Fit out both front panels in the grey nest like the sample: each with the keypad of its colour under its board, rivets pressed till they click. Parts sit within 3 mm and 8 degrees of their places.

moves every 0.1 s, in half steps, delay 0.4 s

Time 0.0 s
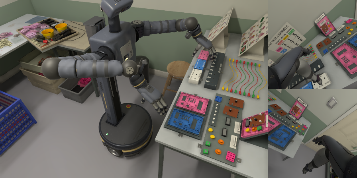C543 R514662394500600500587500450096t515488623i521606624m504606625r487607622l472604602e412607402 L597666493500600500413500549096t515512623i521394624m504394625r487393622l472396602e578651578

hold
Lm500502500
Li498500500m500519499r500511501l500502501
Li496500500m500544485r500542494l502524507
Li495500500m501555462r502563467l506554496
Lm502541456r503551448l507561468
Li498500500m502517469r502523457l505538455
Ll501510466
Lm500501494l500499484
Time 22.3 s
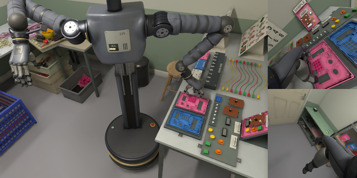C543 R385617407500600500505500400096t515488623i521606624m504606625r487607622l472604602e346572502 L583718462499600499411500545037t515489612i515418613m506456574r490460566l479461560e612610482

R503500497 L493500477500506500500 B500500517
R503500497500498500500 L493500475500506500500 B500500518
R503500497 L492498473498508501500 B500500519
R503500497 L491500471498508501500 B500500520
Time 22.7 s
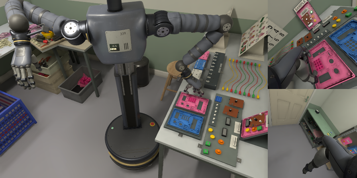C543 R389617402500600500510500400096t515488623i521606624m504606625r487607622l472604602e345572495 L584718463499600499410500544037t515489612i515418613m506456574r490460566l479461560e612611487

R503500497 L491500469500508500500 B500500521
R503500497 L492500467500508500500 B500500522
R503500497500498500500 L492500467500508500500 B500500523
L490500467500508500500 B500500523
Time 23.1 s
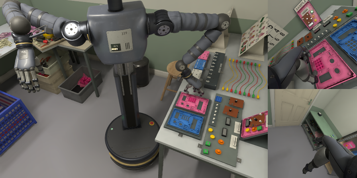C543 R396617396500600500517500401096t515488623i521606624m504606625r487607622l472604602e345572485 L584718464499600498410500544037t515489612i515418613m506456574r490460566l479461560e612613497

R502500499 L490500465500510500500 B500500524
L489500464500510500500 B500500524
R502500499 L491500461500510500500 B500500524
L491500461500510500500 B500500524
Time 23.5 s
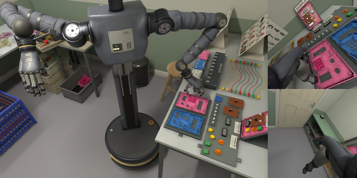C543 R403617391500600500524500403096t515488623i521606624m504606625r487607622l472604602e345573475 L584719464499600498410500543037t515489612i515418613m506456574r490460566l479461560e611615507

L489498462500510500500 B500500525
L489498462500510500500 B500500525
L489500464500510500500 B500500524
L489500462498510501500 B500500523
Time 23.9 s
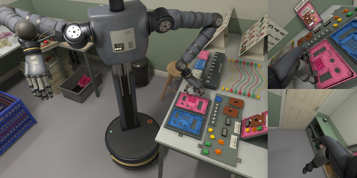C543 R411617386500600500531500405096t515488623i521606624m504606625r487607622l472604602e347573465 L584719464499600499410500543037t515489612i515418613m506456574r490460566l479461560e609620516

R498500501 L491500461498510501500 B500500523
L491500463500510500500e489530499 B500500522
R498500501 L489500464500510500500e491528498 B500500521
R497498503 L488500466500508500500 B500500521
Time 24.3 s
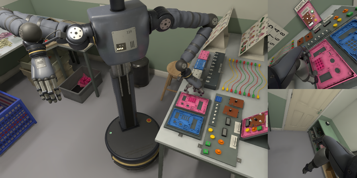C543 R420617381500600500538500408096t515488623i521606624m504606625r487607622l472604602e349573456 L584718464499600499410499543037t515489612i515418613m506456574r490460566l479461560e606624525

L490500465500508500500 B500500520
R498500501 L492500467500508500500 B500500519
R496502501500502500500 L491500469500508500500 B500500518
L491498471499508498500 B500500517
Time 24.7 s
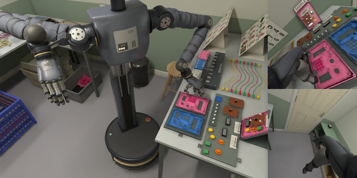C543 R427617378500600500544500410096t515488623i521606624m504606625r487607622l472604602e352573448 L584718463499600499410499544037t515489612i515418613m506456574r490460566l479461560e602631533

R494500502 L491500471500508500500 B500500515
R494500502 L492500473498508501500 B500500513
R494500502500502500500 L493500475498506501500 B500500512
R494500502 L494500479500506500500 B500500511
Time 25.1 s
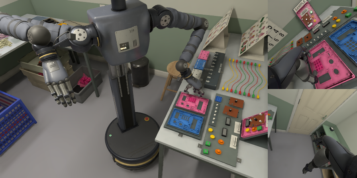C543 R432617376500600500549500413096t515488623i521606624m504606625r487607622l472604602e354573444 L584719463499600499410499544037t515489612i515418613m506456574r490460566l479461560e599634537

R494500502500502500500 L494500481 B500500509
R494500502 L495500485500504500500 B500500508
R494500502 L496498487500504500500 B500500506
R495498504500502500500 L494500487500504500500 B500500504
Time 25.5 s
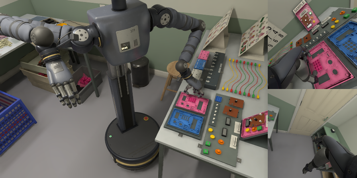C543 R436617375500600500552500414096t515488623i521606624m504606625r487607622l472604602e357572440 L583718461499600498411500545037t515489612i515418613m506456574r490460566l479461560e596639540

R494498502 L497500488 B500500502
R494500502 L498500492500502500500
R494500502500502500500
R494500502 L499500496
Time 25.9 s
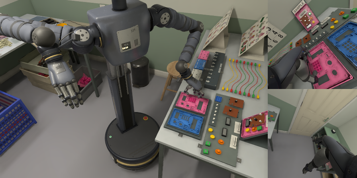C543 R438617374500600500553500415096t515488623i521606624m504606625r487607622l472604602e357572440 L583718460499600499411499546037t515489612i515418613m506456574r490460566l479461560e594642541

R496500501
hold
hold
hold
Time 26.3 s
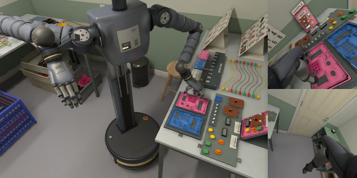C543 R437617375500600500552500415096t515488623i521606624m504606625r487607622l472604602e357572441 L583718459499600499412499547037t515489612i515418613m506456574r490460566l479461560e594642541

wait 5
Le484512511
Le469526524
Le460532528
Le456534528
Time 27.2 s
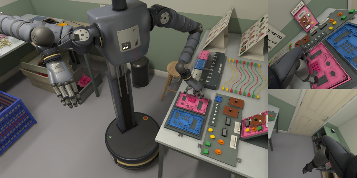C543 R436617375500600500552500414096t515488623i521606624m504606625r487607622l472604602e357572441 L583718459499600499412499547037t515489612i515418613m506456574r490460566l479461560e594643540

Le450536527
Le445540525
Le438542523
Le433542520
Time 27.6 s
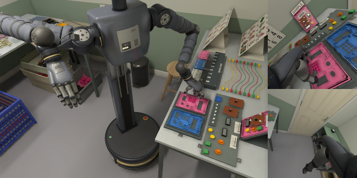C543 R436617375500600500552500414096t515488623i521606624m504606625r487607622l472604602e357572441 L583718459498600499412499547037t515489612i515418613m506456574r490460566l479461560e586649546

Le427542515
L500500500e422542511
Le418542505
Le415540500
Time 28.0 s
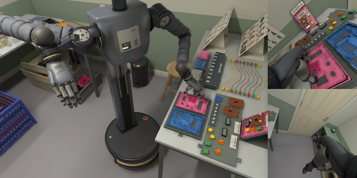C543 R436617375500600500552500414096t515488623i521606624m504606625r487607622l472604602e357572441 L583719459498600499412499547037t515489612i515418613m506456574r490460566l479461560e577655550

Le412538493
Le411534487
Le411532481
L500500500e411530474
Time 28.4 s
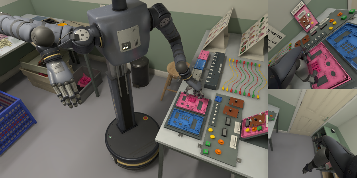C543 R436617375500600500552500414096t515488623i521606624m504606625r487607622l472604602e357572441 L583719459498600499412499547037t515489612i515418613m506456574r490460566l479461560e556667553

L504500501e432522476
L513500500499504498500e476506490
L520502503499512498500
L526502503500522500500
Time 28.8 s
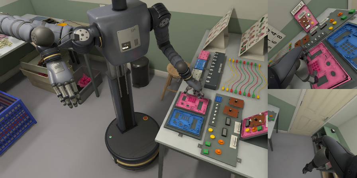C543 R436617375500600500552500414096t515488623i521606624m504606625r487607622l472604602e357572441 L582719459498600499412499547037t515489612i515418613m506456574r490460566l479461560e536674548

L530504504500528500500
L532504503500534500500
L533502505500538500500
L535502504500538500500
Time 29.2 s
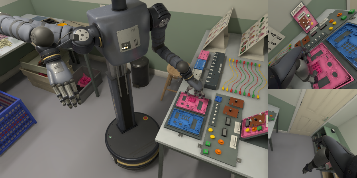C543 R436617375500600500552500414096t515488623i521606624m504606625r487607622l472604602e357572441 L585719459499600498414500551037t515489612i515418613m506456574r490460566l479461560e535674548

L537502504500538500500
L536502502500538500500
L534504502500538500500
L534504502498540501500
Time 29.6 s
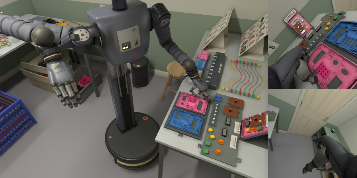C543 R436617375500600500552500414096t515488623i521606624m504606625r487607622l472604602e357572441 L592719460499600499432500573037t515489612i515418613m506456574r490460566l479461560e555665556

L532502503498540501500
L535502504500538500500
L535504504500538500500
L534502502500538500500
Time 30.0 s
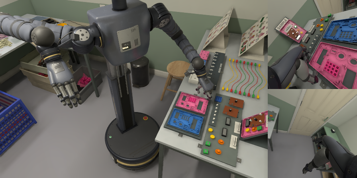C543 R436617375500600500552500414096t515488623i521606624m504606625r487607622l472604602e357572441 L599720460499600500452499588037t515489612i515418613m506456574r490460566l479461560e568655558

L535502504500536500500
L537502506500536500500
L535502504500538500500
L532502503498540501500
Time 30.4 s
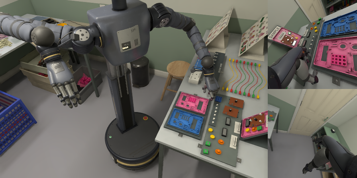C543 R436617375500600500552500414096t515488623i521606624m504606625r487607622l472604602e357572441 L608721461499600500484499599037t515489612i515418613m506456574r490460566l479461560e591635553

L532504503498540501500
L532506503500540500500
L534508500499538498500
L534514500499532498500
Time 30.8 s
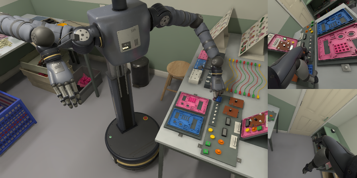C543 R436617375500600500552500414096t515488623i521606624m504606625r487607622l472604602e357572441 L616721462500600501512499599037t515489612i515418613m506456574r490460566l479461560e594635548

L526518503500522500500
L513516502500510500500
L502512501
hold
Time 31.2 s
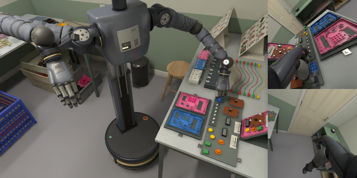C543 R436617375500600500552500414096t515488623i521606624m504606625r487607622l472604602e357572441 L623723463500600500540500592037t515489612i515418613m506456574r490460566l479461560e594643540

L500500500502500499500
hold
hold
hold
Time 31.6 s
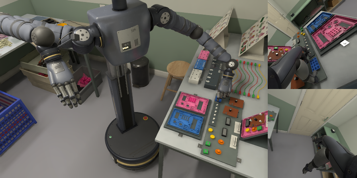C543 R436617375500600500552500414096t515488623i521606624m504606625r487607622l472604602e357572441 L626726463500600500546500589037t515489612i515418613m506456574r490460566l479461560e594646537

hold
L500506500
L499514498
L498520499
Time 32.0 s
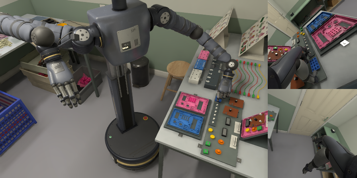C543 R436617375500600500552500414096t515488623i521606624m504606625r487607622l472604602e357572441 L626726463500600501546500589037t515489612i515418613m506456574r490460566l479461560e594646537

L498524501
L500518500
hold
L500502500
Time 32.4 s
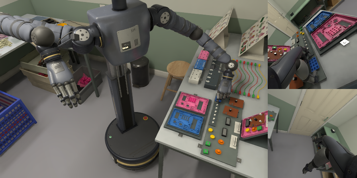C543 R436617375500600500552500414096t515488623i521606624m504606625r487607622l472604602e357572441 L626728463500600501546500589037t515489612i515418613m506456574r490460566l479461560e593647536

hold
Li500499501
hold
Lt501495495i501504495
Lt501494495
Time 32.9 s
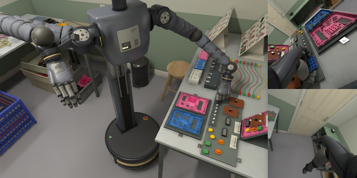C543 R436617375500600500552500414096t515488623i521606624m504606625r487607622l472604602e357572441 L626731463500600500546500589036t515489612i515419613m506456574r490460566l479461560e593649535

Li501504496
Lt501496499i501504499
Lt501495500i501505500
Lt500498499i500502499
L500498500m500500498r500500498l500500498
L500494500t500499499i500500499m500500497
L500484500r500500497l500500498
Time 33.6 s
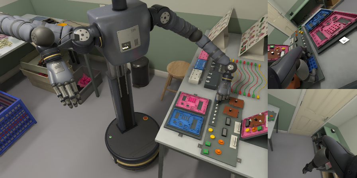C543 R436617375500600500552500414096t515488623i521606624m504606625r487607622l472604602e357572441 L626731463500600501546500589028t516483607i516423608m506456574r490460566l479461560e593649535

L499470498500494500500i500501500
L494462495500488500500m500500499
L480464487502476499500i500502500l500499499
L465470479502466499500t500499500
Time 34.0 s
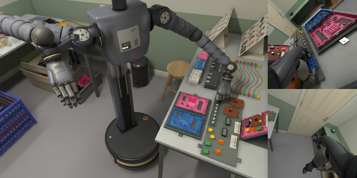C543 R436617375500600500552500414096t515488623i521606624m504606625r487607622l472604602e357572441 L626730463500600501546500589027t516481606i516424607m506456572r490460564l479461558e593648536

L455482474502464501500
L449492469501462502500
L449498467501460502500
L447500468501462502500
